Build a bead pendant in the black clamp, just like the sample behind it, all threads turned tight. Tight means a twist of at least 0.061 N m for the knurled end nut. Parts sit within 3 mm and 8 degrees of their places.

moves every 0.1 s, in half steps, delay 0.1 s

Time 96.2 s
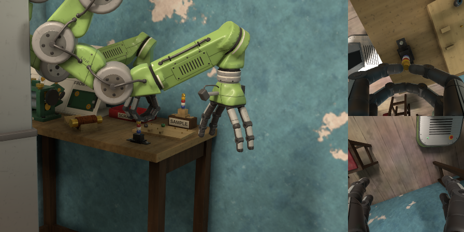C515 R536608604500600500440500580126t518426647i518574647m482574647r482426647e464573598 L475628719500600500588500548008t518511630i518488631m482495631r482506631e409577683

L480500498500618500500
L479500502500618500500i500509494m500510494
L480500506500620500500
L482502508500620500500e491494496
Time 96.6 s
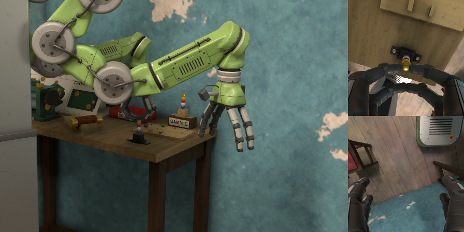C515 R536608604500600500440500580126t518426647i518574647m482574647r482426647e464573598 L471628719500600500593500464007t518511631i518488631m482495631r482506631e405574681

L483502511500616500500e496502499
L487500512500600500500e498502502
L491500512500578502500
L496500507500544500500
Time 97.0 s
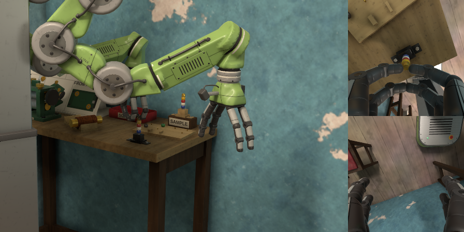C515 R536608604500600500440500580126t518426647i518574647m482574647r482426647e464573598 L469628721500600500547500412007t518511630i518488630m482495631r482506631e404573681

L498500502500516500500
L498500500
hold
Lt500496498i500507496m500507496r500493496
L498500500500498500500t500499500i500502499m500503499r500497499
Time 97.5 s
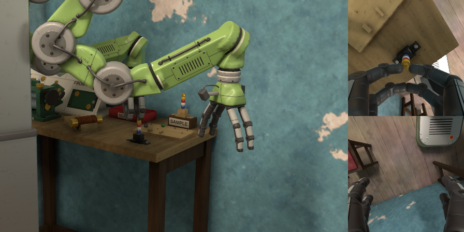C515 R536608604500600500440500580126t518426647i518574647m482574647r482426647e464573598 L469628722500600500528500404007t518511630i518488630m482495631r482506631e404572681

L498500500500494500500t500501500i500499500m500499500r500501500
L498500498500482500500t500502500m500499500r500501500
L501500494500468500500t500503500i500498500m500498499r500502499
L504500491500442500500t500503500i500497500m500498499r500502499
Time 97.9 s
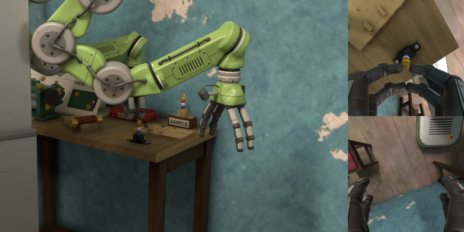C515 R536608604500600500440500580126t518426647i518574647m482574647r482426647e464573598 L469629722500600500534500406009t518512630i518487630m482494632r482508631e404572681

L506500489500416500500t500505500i500494500m500493500r500507500
L508500490500398500500m500490500r500509500
L512498490500388500500t500502500i500498500r500507500
L516498493500384500500i500501500
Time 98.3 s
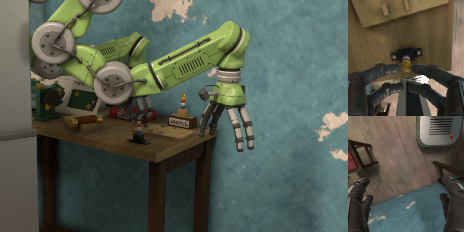C515 R536608604500600500440500580126t518426647i518574647m482574647r482426647e464573598 L470629720500600500572500431018t518517630i518483630m482489631r482512631e404575681

L515498495500382500500
L515500499500382500500
L516500503500382498500
L514498509502382498500
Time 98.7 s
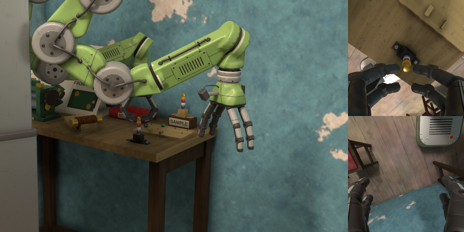C515 R536608604500600500440500580126t518426647i518574647m482574647r482426647e464573598 L474629719500600500598500520019t518518630i518483630m482483631r482517631e407579682

L512498511500382500500
L510498512500382500500
L507498516500382500500
L502500519500382500500
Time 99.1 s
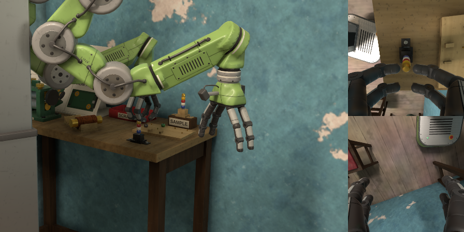C515 R536608604500600500440500580126t518426647i518574647m482574647r482426647e464573598 L477629721500600500548500588019t518518630i518483630m482483631r482517631e411583685

L498500518500382500500
L494498517500382498500
L490498516500382498500
L487500514500382500500
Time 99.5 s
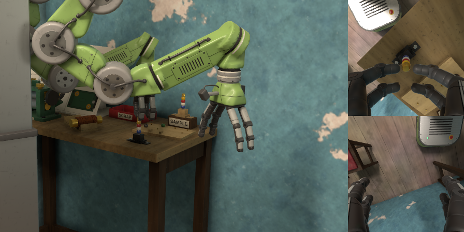C515 R536608604500600500440500580126t518426647i518574647m482574647r482426647e464573598 L477629725500600500463500593019t518518630i518483630m482483631r482517631e413587687

L485500511500382500500
L484498509500382500500
L481498504500382500500e494506499
L480500500500382500500e489502495
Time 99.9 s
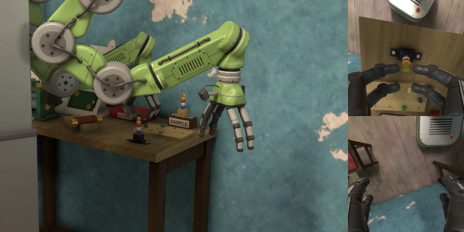C515 R536608604500600500440500580126t518426647i518574647m482574647r482426647e464573598 L475629728500600501405500532019t518518630i518483630m482483631r482517631e413590687

L480500496500382500500e487500493
L481500492500382500500e488498491
L484498490500386500500
L488500489500402498500
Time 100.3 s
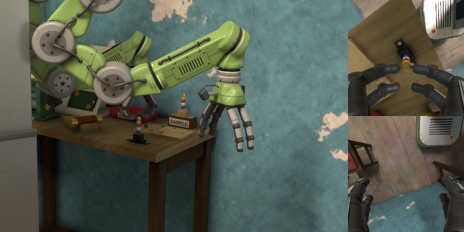C515 R536608604500600500440500580126t518426647i518574647m482574647r482426647e464573598 L471629727499600500415500448019t518518630i518483630m482483631r482517631e411590686

L492500492500424498500
L495500495500456500500
hold
L498498498
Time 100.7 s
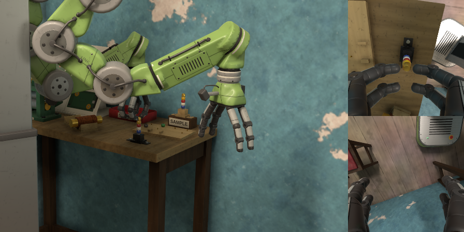C515 R536608604500600500440500580126t518426647i518574647m482574647r482426647e464573598 L469629726500600500454500411019t518518630i518483630m482483631r482517631e409592685

hold
Lt500496500i500503500m500503500r500497500
Lt500494500i500505500m500506500r500495500
Lr500495500
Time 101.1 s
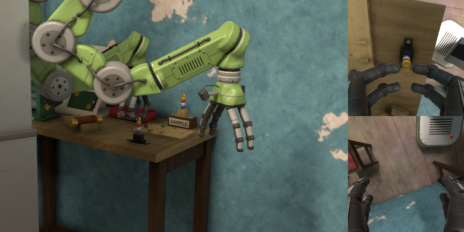C515 R536608604500600500440500580126t518426647i518574647m482574647r482426647e464573598 L469629725500600500456500410017t518517630i518483630m482483631r482517631e409592685

Lt500496500i500505500m500506500r500495500
Lt500502500i500500501m500506500r500495500
Li500499500m500506500r500495500
Lm500506500r500495500
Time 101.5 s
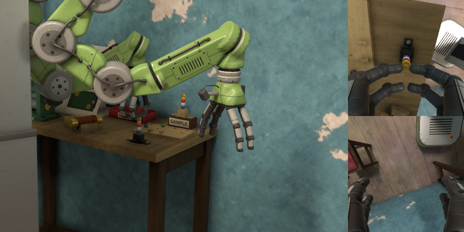C515 R536608604500600500440500580126t518426647i518574647m482574647r482426647e464573598 L469629725500600500456500410010t518513631i518487631m482490631r482511631e409592685

Lt500499500i500502499m500501499r500499499
Lt500494498i500509496m500507495r500493496
Lt500497500i500502500m500502499r500497500
Lt500497499i500503499m500504498r500497499
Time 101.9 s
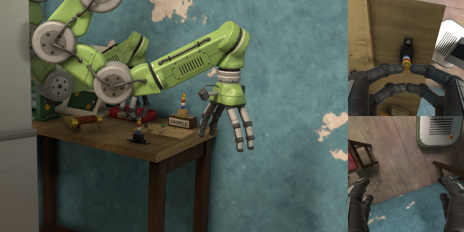C515 R536608604500600500440500580126t518426647i518574647m482574647r482426647e464573598 L469629725500600500456500410009t518513630i518488630m482494630r482507630e409592685

Lt500497498i500504497m500505497r500495497
L498500500500502500500t500496498i500506497m500507496r500494496
L500500502500514500500
L501500504500530500500
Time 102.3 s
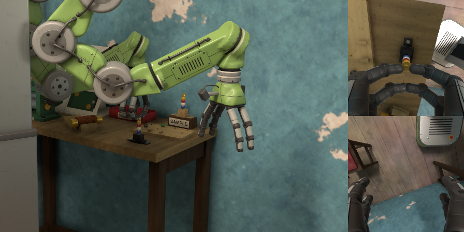C515 R536608604500600500440500580126t518426647i518574647m482574647r482426647e464573598 L469629725500600500455500411008t518512630i518488630m482495630r482507630e409592685

L503500507500550500500m500506497
L505500507500570500500t500496498
L508500508500590500500
L510500508500604500500t500495498i500507497m500508496r500493497
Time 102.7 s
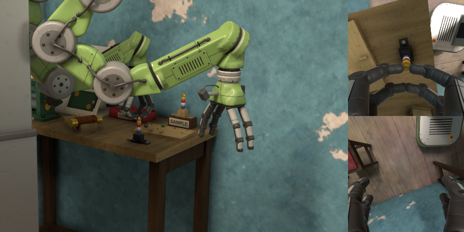C515 R536608604500600500440500580126t518426647i518574647m482574647r482426647e464573598 L470629727500600500427500431008t518512630i518488630m482495630r482507630e410591686

L513500505500612500500t500495497i500508496m500509495r500492496
L516500501500612498500t500494497i500509496r500491495
L517500498500612498500t500493496i500510495m500510494r500490494
L513500495500614500500i500511494m500511493
